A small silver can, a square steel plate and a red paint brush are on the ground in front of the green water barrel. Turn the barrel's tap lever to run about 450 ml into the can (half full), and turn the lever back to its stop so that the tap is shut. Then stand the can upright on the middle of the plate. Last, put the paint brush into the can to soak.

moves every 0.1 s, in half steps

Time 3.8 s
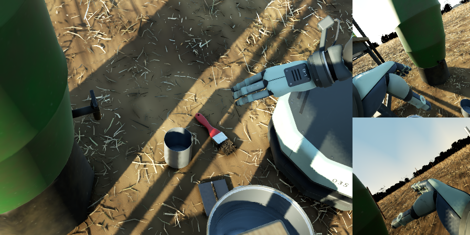C554 R527643485410495456459475588081t513490603i518589604m503590605r489590602e611604525 L539638372464587535590522537081t513510603i518411604m503411605r489410602e598578415

R502498499 L502498499
R502502499 L502502499
R501512502e499512498 L502512499e498514501
R500526500e499526498 L501526502e499528503
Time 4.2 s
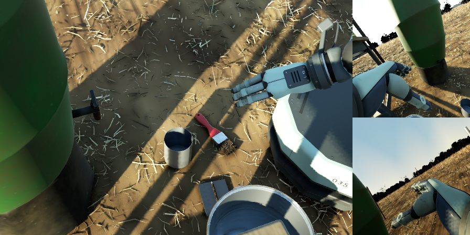C554 R527645485410495456459475588081t513490603i518589604m503590605r489590602e611604524 L539640372464587535590522537081t513510603i518411604m503411605r489410602e598578415

R500538500e500538500 L501538502e498540501
R503548501e497542495 L502546499e496542498
R503552501e494542490 L502552499e494544494
R502548499e496544493 L502548499e496544498
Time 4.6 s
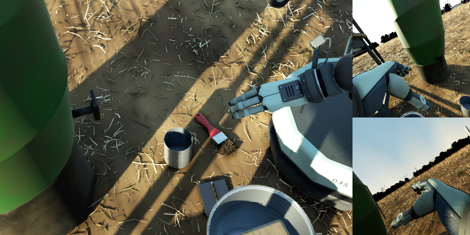C554 R527655485410496456459475588081t513490603i518589604m503590605r489590602e610613523 L539651372464587535590522537081t513510603i518411604m503411605r489410602e598587414

R500540500e499544498 L501542502e498544501
R501540502e501544502 L503540501e501544502
R502540499e500544500 L503542501e501544502
R502540499e500544500 L502542499e500544500
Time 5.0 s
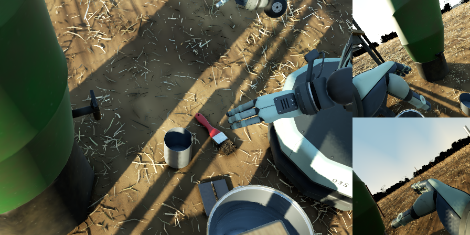C554 R527663485410495456459475588081t513490603i518589604m503590605r489590602e610622523 L539659372464587535590522537081t513510603i518411604m503411605r489410602e598596414

R502540499e500544500 L500540500e498544501
R501542502e500544500 L500540500e498544501
R501542502e499542498 L501542502e498544501
R502542499e499542498 L503542501e500544500
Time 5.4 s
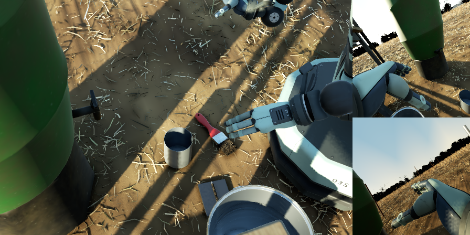C554 R527673485410496456459475588081t513490603i518589604m503590605r489590602e610631523 L539669373464587535590522537081t513510603i518411604m503411605r489410602e598605414

R502538499e501542502 L502538499e500542500
R501538502e501542502 L502538499e500542500
R500536500e501544502 L500538500e499544503
R502530499e505544508 L500530500e504544507
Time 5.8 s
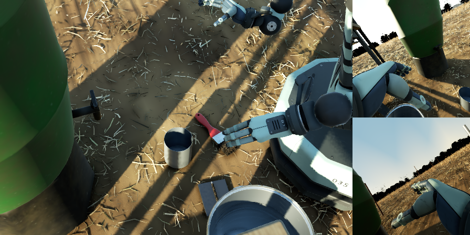C554 R527680485410496456459475588081t513490603i518589604m503590605r489590602e610640523 L539676372464587535590522537081t513510603i518411604m503411605r489410602e598614414

R502516499e505530508 L501516502e503530505
Re502512503
hold
L502500499
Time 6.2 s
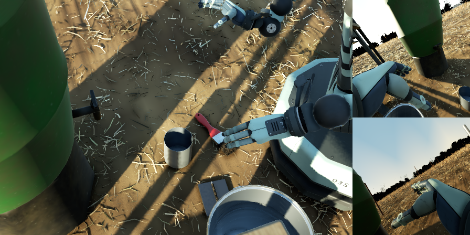C554 R527682485410495456459475588081t513490603i518589604m503590605r489590602e611644525 L539678373464587535590522537081t513510603i518411604m503411605r489410602e599618415

hold
hold
L490514499504500500500t500497501i500503501m500503500r500503500
L478530500509500499500t500494501i500506501m500507500r500507500
R500500500 L461552501514502500500t500491501i500509501m500510500r500510500
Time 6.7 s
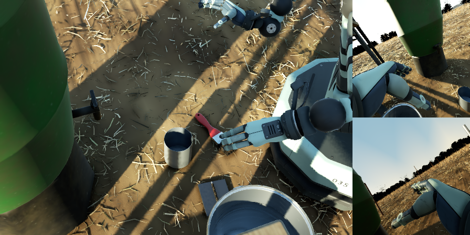C554 R527682485410495456459475588081t513490603i518589604m503590605r489590602e611644525 L537680373465586537590521538081t513509604i518412605m503412605r489412602e595617412

L450566503519502500500t500489500i500510500m500511500r500511500
L442582509523502499500t500489500i500510500m500511500r500511500e431510418
L440586517523502499500t500489500i500511500m500511500r500511500e429520417
L440586521522502500500t500489500i500511500m500511500r500511500e419534428
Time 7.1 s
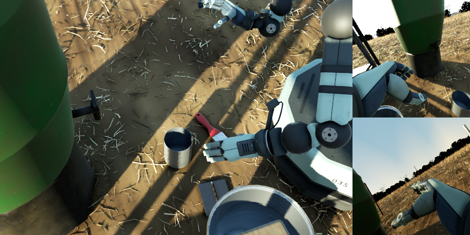C554 R527683485410496456459475588081t513490603i518589604m503590605r489590602e611644525 L525697375466579551591514539056t513495605i518427606m503427605r490427602e581619396

L442588525521500499500t500496500i500501500m500501500r500505500e424542430
L447588532519500500500t501484498i500506499m500503499r500504500e434546430
L450586537517500501500t500499500i500502500m500502500
L452586540516500499500t500497500i500505500m500505500r500504500
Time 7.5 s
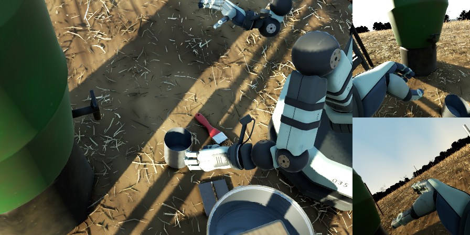C554 R527683485410496456459475588081t513490603i518589604m503590605r489590602e611644525 L514713380467572561591508540040t513484604i518433605m503431605r490433602e566629383

L453584546514502500500i500501500m500502500
L457582551513502501500t501487498i500507499m500502500r500502500
L461582553512500500500t499500500i500501500
L462582560510500501500t500495499i500504500m500502500
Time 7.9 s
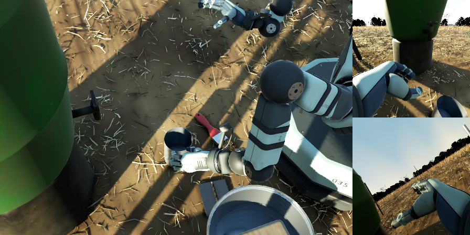C554 R527683485410496456459475588081t513490603i518589604m503590605r489590602e611644525 L504734392468565569592503540029t513479604i518439605m503435605r490436602e553644379

L466578562507500500500t499506501i500498501e453574523
L469574563507500500500e458570531
L474566559i500498500e468560535
L481550545503500501500e478546526
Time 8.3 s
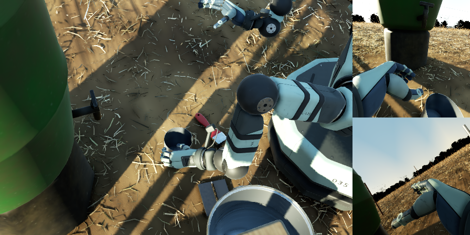C554 R527683485410496456459475588081t513490603i518589604m503590605r489590602e611644525 L497749405468561573592501539035t512484605i518437606m504436605r490436602e544659384

L488532534503500501500e487532520
L495514518
hold
hold
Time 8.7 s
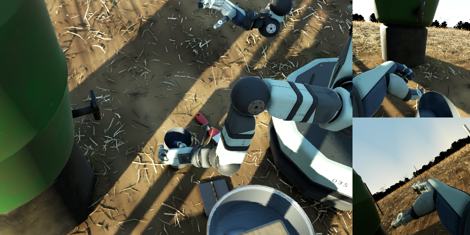C554 R527683485410496456459475588081t513490603i518589604m503590605r489590602e611644525 L495754410468560574592500539035t512484605i518437605m504436605r490436602e542663387

hold
hold
hold
L502496499
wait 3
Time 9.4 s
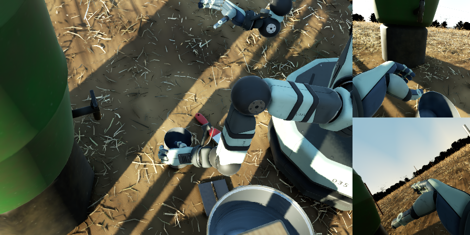C554 R527683485410496456459475588081t513490603i518589604m503590605r489590602e611644525 L496754409468560574592500539035t512484605i518437605m504436605r490436602e542663387

L496510517
L490522533
L487538546
L486550549t500498500i500502500m500501500r500502500
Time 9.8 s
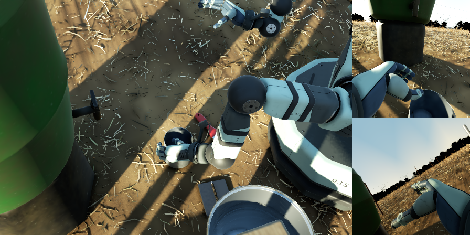C554 R527683485410496456459475588081t513490603i518589604m503590605r489590602e611644525 L493760417469560574592500539035t512484605i518437605m504436605r490436602e541666390

L491556534i500501500m500500501r500504500
L495552515t501491499i500505500m500502500
L499544503t500498500i500501500m500501500r500501500
L500532500t500498500i500501500r500501500
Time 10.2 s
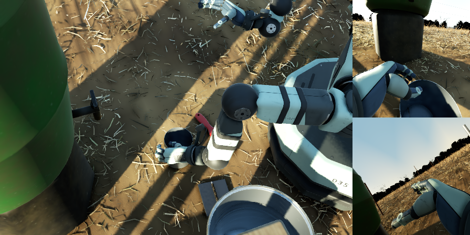C554 R527683485410496456459475588081t513490603i518589604m503590605r489590602e611644525 L493771420469560574592500539028t513479604i518440605m504438605r490439602e539676393

L500516500t500502500i500501500m500503500
Li500501500
Lm500502500
hold
Lt500499500i500502500m500502500r500502500
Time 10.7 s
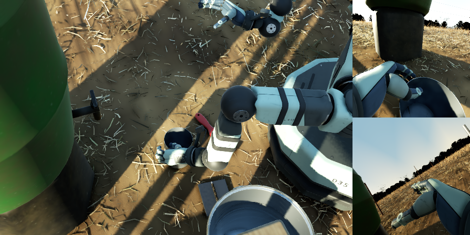C554 R527683485410496456459475588081t513490603i518589604m503590605r489590602e611644525 L492772420469560574592500539028t513481604i518440605m504440605r490440602e539678393

Lt500496500i500505500m500505500r500505500
Lr500505500
Lt500496500i500505500m500505500r500505500
Lt500496500i500505500m500505500r500505500
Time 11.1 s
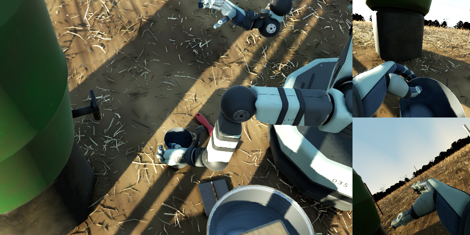C554 R527683485410496456459475588081t513490603i518589604m503590605r489590602e611644525 L492772420469560574592500539020t513477604i518445605m504445605r490445602e539678393

Li500505500m500505500r500505500
Lt500496500i500505500m500505500r500505500
Lt500496500i500505500m500505500r500505500
Lt500496500i500505500m500505500r500505500
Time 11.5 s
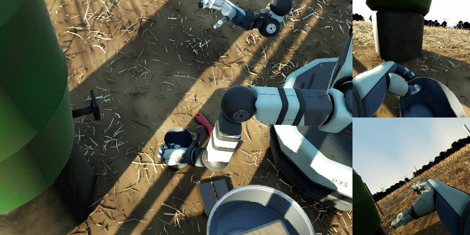C554 R527683485410496456459475588081t513490603i518589604m503590605r489590602e611644525 L492772420469560574592500539008t513472604i518452606m504452605r490452602e539678393

Lt500496500i500506500m500505500r500505500
Lt500496500i500506500m500505500r500505500
Lt500496500m500504500r500504500
Lt500496500i500502499
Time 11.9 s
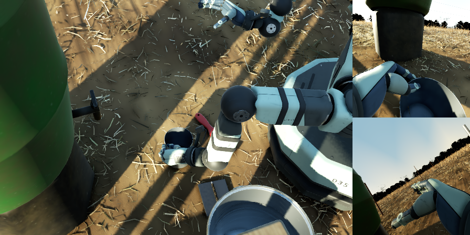C554 R527683485410496456459475588081t513490603i518589604m503590605r489590602e611644525 L492772420469560574592500539000t513470605i518456606m504457606r490457602e539678393

L500490500t500493498i500505498m500502499r500504500
L500480500t502479491i499512495m500505497r500504500
L500468500t504469482i498519490m501509494
L502464499t505467480i497520489m501510493r501507497
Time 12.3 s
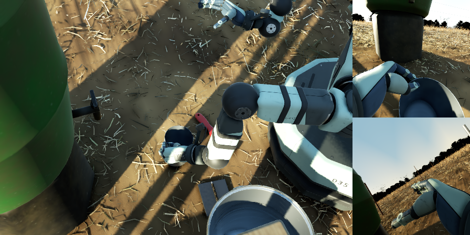C554 R527683485410496456459475588081t513490603i518589604m503590605r489590602e611644525 L492768420468560573592500539000t513467604i518458605m505457605r489459603e539675393

L500466500i497521489m500512493r502508496
L501472502m499511494r502508496
L502482499r502506497
Lm499510495
